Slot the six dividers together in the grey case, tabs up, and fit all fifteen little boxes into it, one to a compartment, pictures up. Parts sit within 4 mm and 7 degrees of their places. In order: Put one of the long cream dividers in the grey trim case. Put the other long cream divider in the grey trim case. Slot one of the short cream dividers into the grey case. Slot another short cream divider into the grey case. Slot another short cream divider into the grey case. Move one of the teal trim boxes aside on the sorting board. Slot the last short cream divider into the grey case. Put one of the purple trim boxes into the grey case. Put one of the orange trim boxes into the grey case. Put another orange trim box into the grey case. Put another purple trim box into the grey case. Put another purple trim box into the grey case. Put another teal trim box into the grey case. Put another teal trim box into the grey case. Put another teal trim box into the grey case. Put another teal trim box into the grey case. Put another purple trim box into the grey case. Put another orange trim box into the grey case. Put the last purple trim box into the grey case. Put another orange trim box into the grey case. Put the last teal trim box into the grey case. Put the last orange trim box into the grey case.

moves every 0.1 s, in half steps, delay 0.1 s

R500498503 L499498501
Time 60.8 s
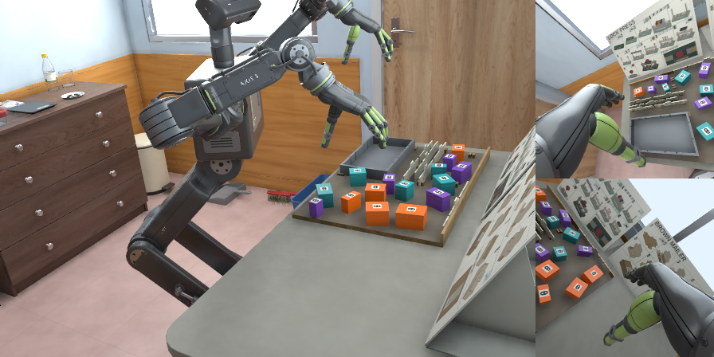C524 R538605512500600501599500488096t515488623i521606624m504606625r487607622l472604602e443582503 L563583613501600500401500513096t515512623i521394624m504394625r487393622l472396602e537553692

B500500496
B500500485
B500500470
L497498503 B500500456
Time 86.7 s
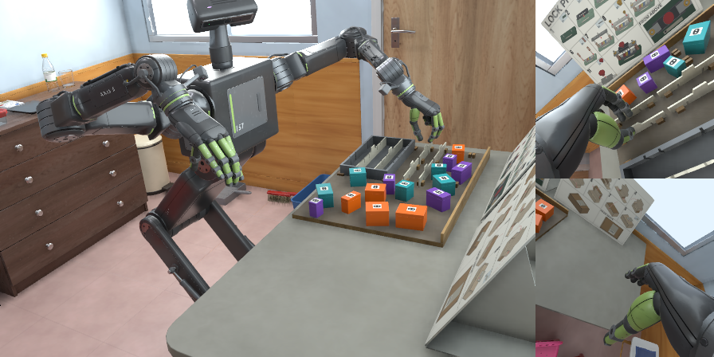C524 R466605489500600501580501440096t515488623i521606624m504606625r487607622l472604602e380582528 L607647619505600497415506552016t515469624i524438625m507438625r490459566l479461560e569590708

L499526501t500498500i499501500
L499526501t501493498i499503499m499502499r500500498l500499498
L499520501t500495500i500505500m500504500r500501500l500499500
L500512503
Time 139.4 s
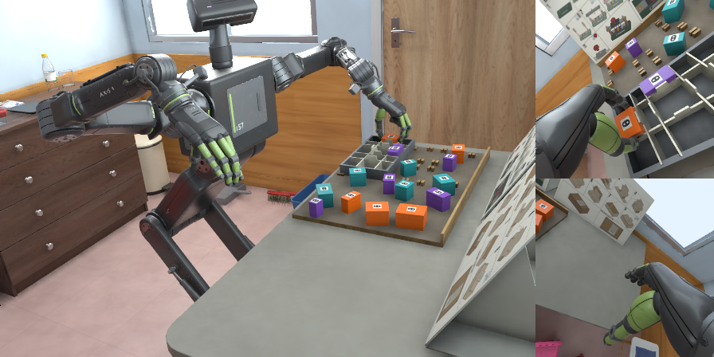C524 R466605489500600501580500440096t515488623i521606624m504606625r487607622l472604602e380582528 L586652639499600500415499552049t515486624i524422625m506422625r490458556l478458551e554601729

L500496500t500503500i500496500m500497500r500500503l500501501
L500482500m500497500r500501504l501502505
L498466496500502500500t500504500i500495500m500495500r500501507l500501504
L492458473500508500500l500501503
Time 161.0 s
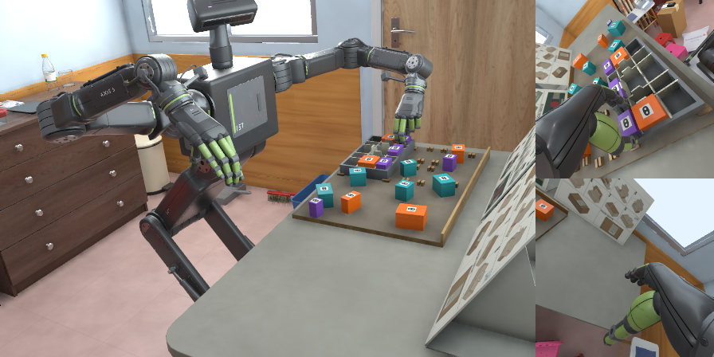C524 R466605489500600501580501440096t515488623i521606624m504606625r487607622l472604602e380582528 L595652634502600499551500586041t515482624i524426625m507426625r490458556l478458551e567601714

Lm500498500
hold
L500490500t500503500i500497500m500497500r500501502l500501501
L500474500i500496500m500497500
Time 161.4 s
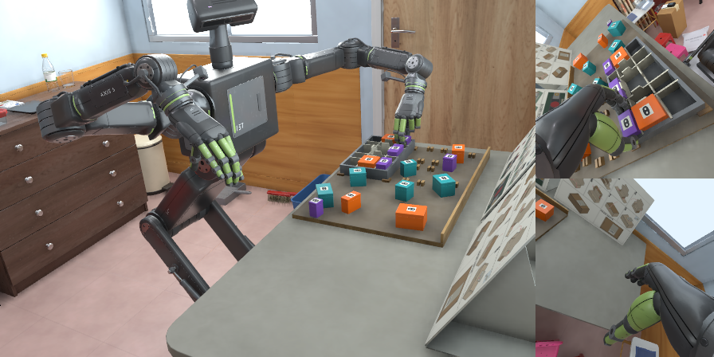C524 R466605489500600501580500440096t515488623i521606624m504606625r487607622l472604602e380582528 L595652634502600499551500586044t515483624i524424625m507424625r490458556l478458551e567601714

L501462490500498500500t500510500i500489500m500490500r500501506l500502505
L502458469500492500500m500491500r500501504
L506466437500484500500
L510478403500476500500r500500502l501500502
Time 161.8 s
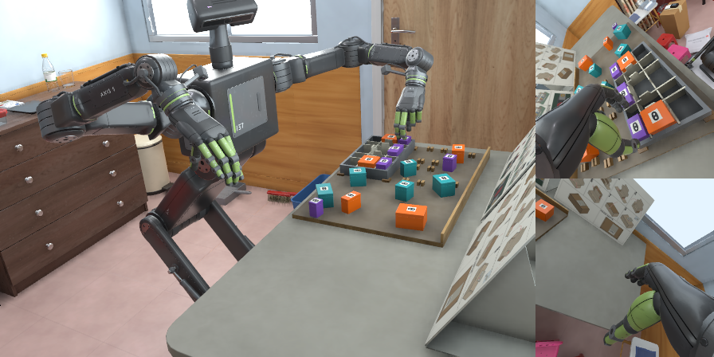C524 R466605489500600501580500440096t515488623i521606624m504606625r487607622l472604602e380582528 L595645631502600499549500587061t515491624i524415625m507415625r490459561l478461555e568600712

L511490382500470500500r500500502l501500502
L510496374500468500500r500500502e534484412
L512500372499468501500r500500502l500500502e529476407
L513500371499466501500r500500502e523478401
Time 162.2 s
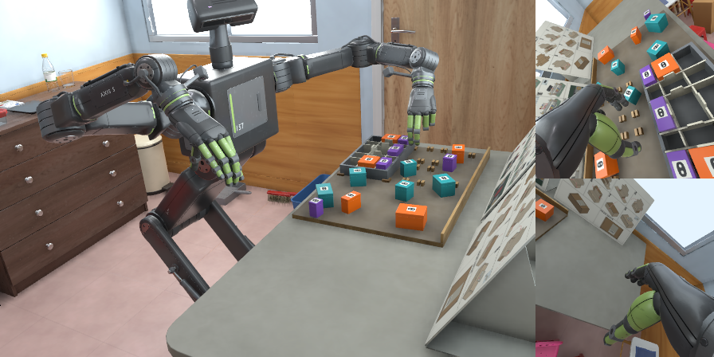C524 R466605489500600501580501440096t515488623i521606624m504606625r487607622l472604602e380582528 L597642607501600500530500595066t515494624i524413625m507413625r490460564l479461558e575597696

L512500372500466500500r500500502
L510500371499466499500l501500501
L512504378499468499500
L510508392499472499500
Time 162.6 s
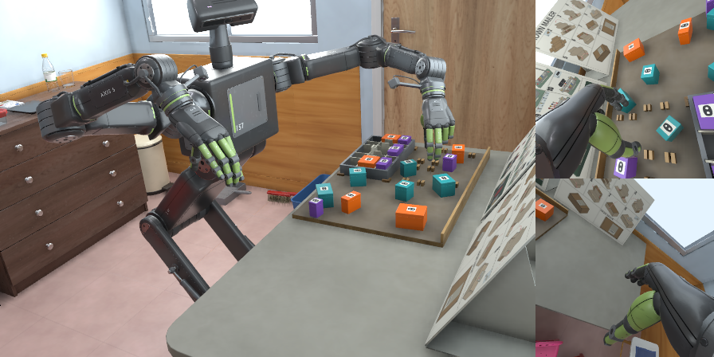C524 R466605489500600501580501440096t515488623i521606624m504606625r487607622l472604602e380582528 L600642578500600500505500600066t515494624i524413625m507413625r490460566l478461559e579593673

L508514418499478499500
L505520450499486499500
L503516481499492499500e496498475
L503506497e498498493
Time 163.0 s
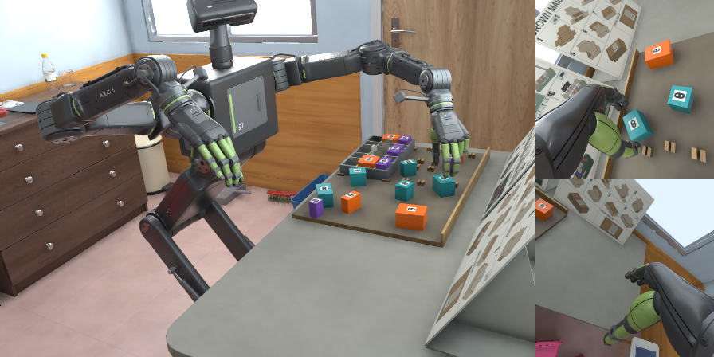C524 R466606488500600501580501440096t515488623i521606624m504606625r487607622l472604602e380582528 L602645559500600500489500599066t515494624i524413625m507413625r490460566l479461560e577594655

Le500500497
L500500503500500500500
hold
hold
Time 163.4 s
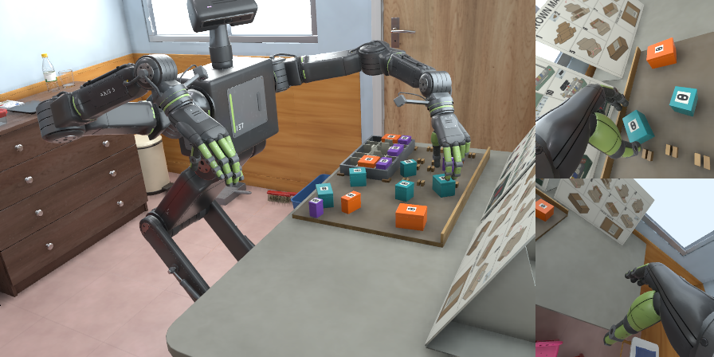C524 R466605489500600501580501440096t515488623i521606624m504606625r487607622l472604602e380582528 L602646559501600500487500599066t515494624i524413625m507413625r490460566l479461560e577593654

hold
L499498504
L500496506
L500496506
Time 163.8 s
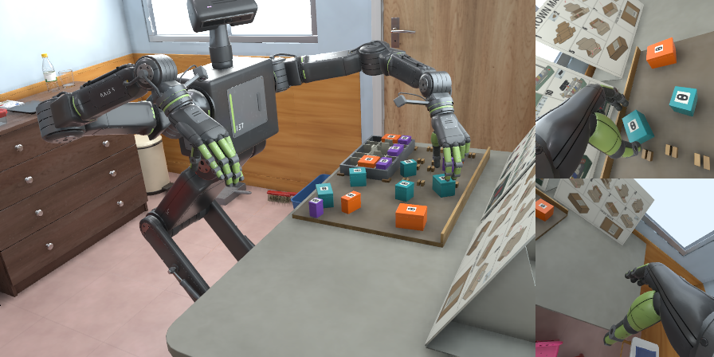C524 R466605489500600501580501440096t515488623i521606624m504606625r487607622l472604602e380582528 L602646559501600500488500599066t515494624i524413625m507413625r490460566l479461560e577593654

hold
hold
hold
L500510503
L500524503t500499500i500501500
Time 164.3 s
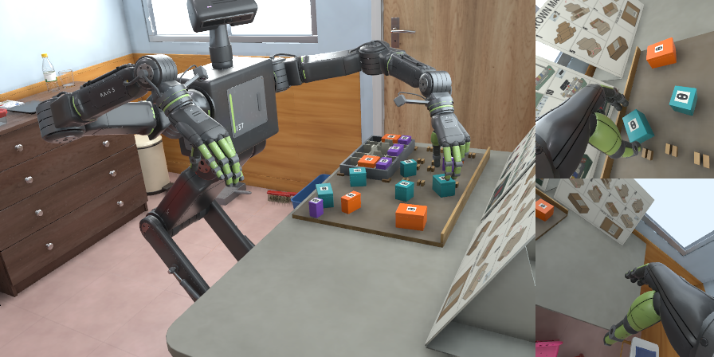C524 R466605489500600501580501440096t515488623i521606624m504606625r487607622l472604602e380582528 L602646559501600500487500599066t515494624i524413625m507413625r490460566l479461560e577593654

L500530503t500495500i500503500m500502500r500500499l500500499
L499526501i500505500m500505500r500501500l500501500
L499514501t500488500i500512500m500512500l500500501
Lt500499500i500503500m500505500r500500501l500500501
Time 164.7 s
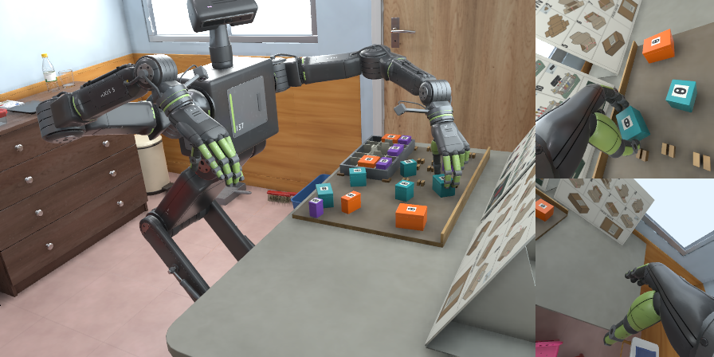C524 R466605489500600501580501440096t515488623i521606624m504606625r487607622l472604602e380582528 L602653559501600500488500599058t515490624i524417625m507416625r490460566l479461559e577596654

L499498504t500495500i499502500r500499499l500499499
Lt500491499i499502500m500501499r500500497l501500497
Lr500500497l501500497
L500496503t501491499i500505499m499504499r500500497l501499497
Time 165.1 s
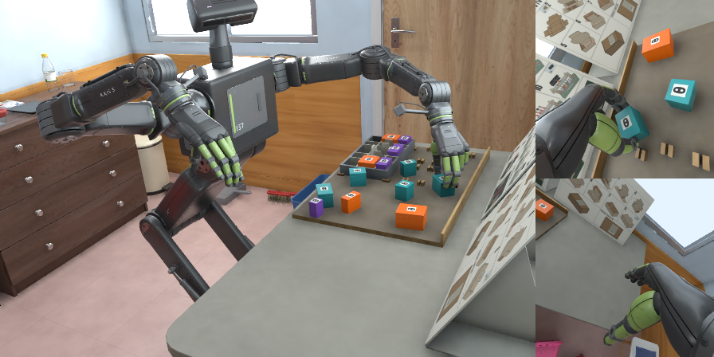C524 R466605489500600501580501440096t515488623i521606624m504606625r487607622l472604602e380582528 L602653559501600500487500599051t515485624i523420625m507419625r490460564l479461558e577597654

L500482503i500506499m499505499r500500497l501500497
L499464501r500500497l501500498
L493444507500502500500r500500497l500500498
L485432516500506500500e498462517
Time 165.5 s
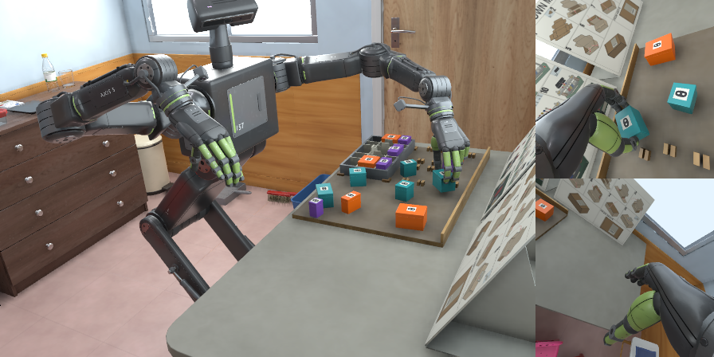C524 R466605488500600501580501440096t515488623i521606624m504606625r487607622l472604602e380582528 L602648559501600500488500599050t515485624i524420625m506420625r490460561l479461555e577595654

L459440539500514500500t500492499m500504500r500499497l500500498
L435460562500524500500
L418478580500532500500r500499498l500499498
L409490587499536501500e501498588
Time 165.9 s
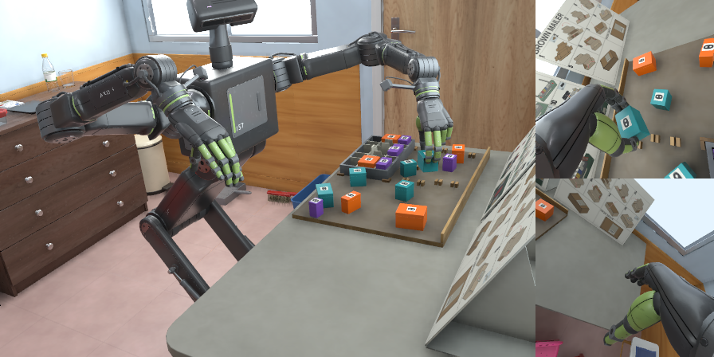C524 R466605489500600501580501440096t515488623i521606624m504606625r487607622l472604602e380582528 L591637569501600500501500600050t515485624i524420625m506420625r490459558l479460553e578589664

L405498589500536503500e495498585
L403498588501536501500r499499499l500499499
L403498588501536501500
L407498586501536501500
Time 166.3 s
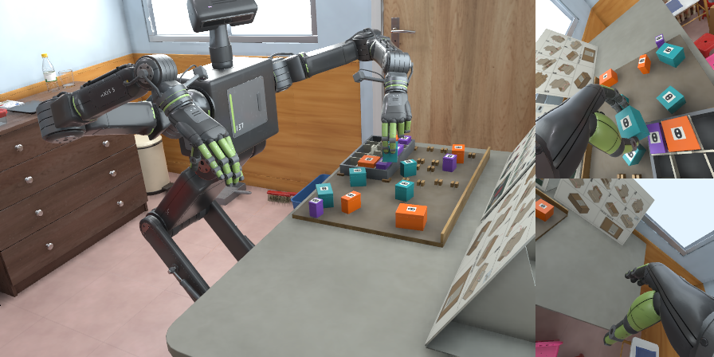C524 R466605489500600501580501440096t515488623i521606624m504606625r487607622l472604602e380582528 L570637588501600500528500596050t515486624i524420625m506420625r490459557l478459552e577589683

L416502580501532501500r500498499e486510560
L425504570500528503500e485508552
L447508549500520503500e489506536
L469510528501512501500e495508517
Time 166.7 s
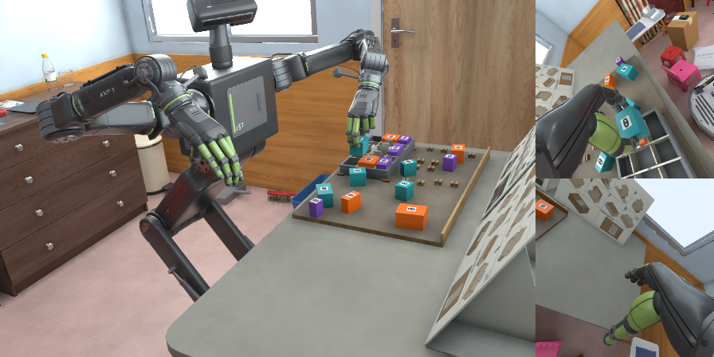C524 R466605489500600501580501440096t515488623i521606624m504606625r487607622l472604602e380582528 L553638603501600499549500587050t515486624i524421625m506420625r490457556l478458551e574591697

L488506513501506501500e499508507
Le500504503
hold
hold
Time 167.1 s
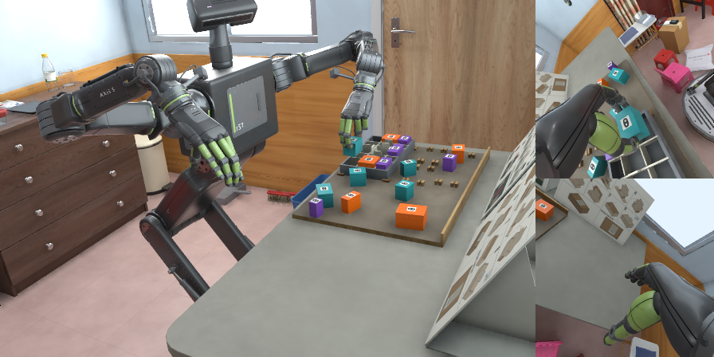C524 R466605489500600501580501440096t515488623i521606624m504606625r487607622l472604602e380582528 L551639606501600500552500585050t515486624i524421625m506420625r490457556l478458551e573593699

hold
hold
L500500500
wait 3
L499508501498500496500
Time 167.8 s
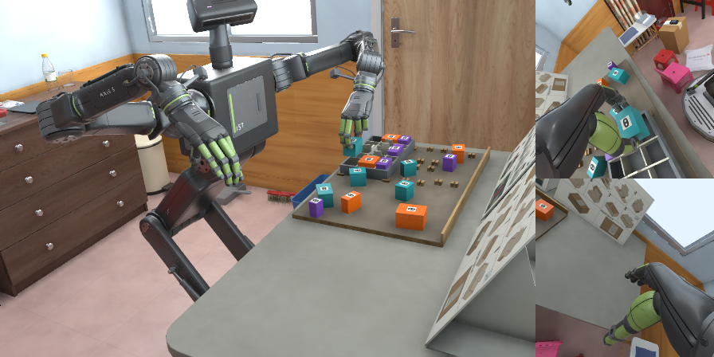C524 R466605489500600501580501440096t515488623i521606624m504606625r487607622l472604602e380582528 L550639606500600500552500585050t515486624i524421625m506420625r490457556l478458551e573593699

L497520500497500494500
L499530501
L500534503499500499500
L500538503
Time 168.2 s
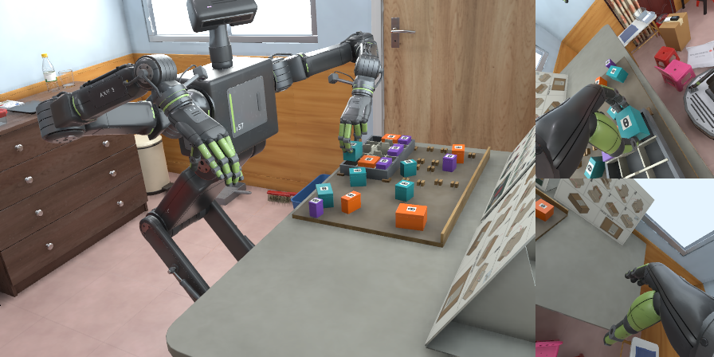C524 R466605489500600501580500440096t515488623i521606624m504606625r487607622l472604602e380582528 L550643605503600499552500586050t515486624i524421625m506420625r490457556l478458551e573594699

L500538503
L500528503
L500518500
L500508500
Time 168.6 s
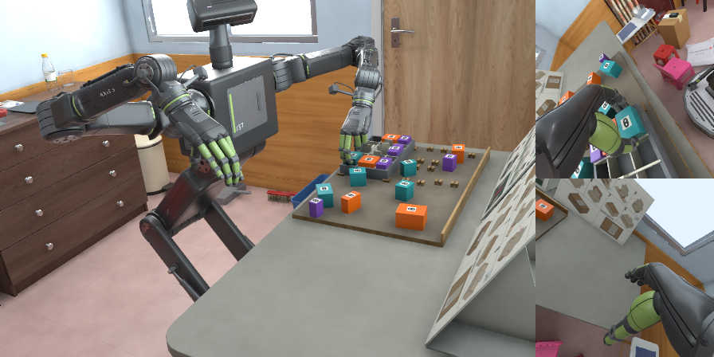C524 R466605489500600501580501440096t515488623i521606624m504606625r487607622l472604602e380582528 L550651606503600499552500585050t515486624i524421625m506420625r490457556l478458551e574597699

L500502503
hold
hold
Lt500493499i500504500m500503499
